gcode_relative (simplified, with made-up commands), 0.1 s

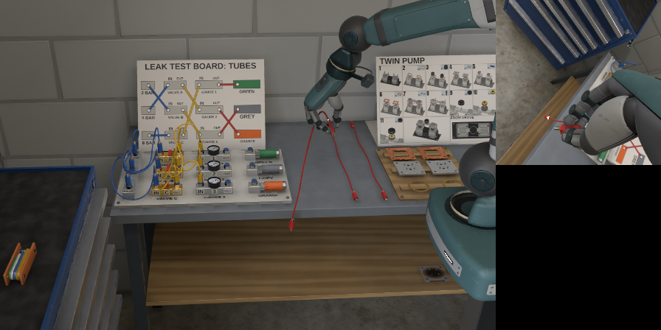R 354 -209 1147, -35 -19 -92, 94 -6 -35, 4, tips 15 36 124, 24 53 125, 7 58 125. Base. Camera 632 1034 1797, -6 -85 -52, -100 7 0

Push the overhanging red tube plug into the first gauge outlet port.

G91 G1 X0.0 Y0.0 Z0.0 A0.0 B0.0 C0.0 S0.0
